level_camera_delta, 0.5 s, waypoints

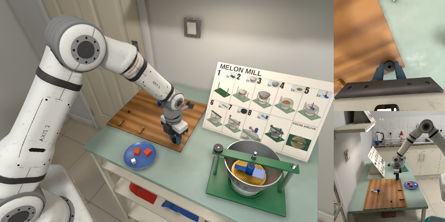R -18 664 558, 1 100 0, 67 -1 -74, 28. Base. Camera 693, -6 66 75, 100 8 0

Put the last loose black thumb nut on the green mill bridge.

R572387447500439500472 B500500500
